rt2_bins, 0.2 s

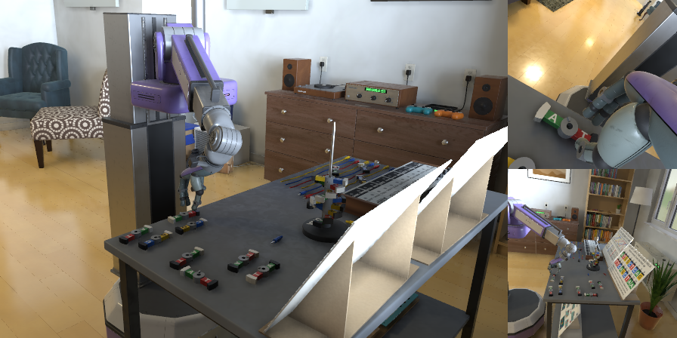R 393 -293 39, -1 -10 -99, -99 13 0, 26, tips 15 27 122, 23 69 122, 7 67 123, -9 31 78, -18 32 70. Base. Camera 1260 -1090 525, -60 74 -31, 77 63 3

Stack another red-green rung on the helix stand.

0 128 128 118 128 128 127 202 128 130 128 128 128 128 128 126 128 128 128 128 128 128 128 128 128 128
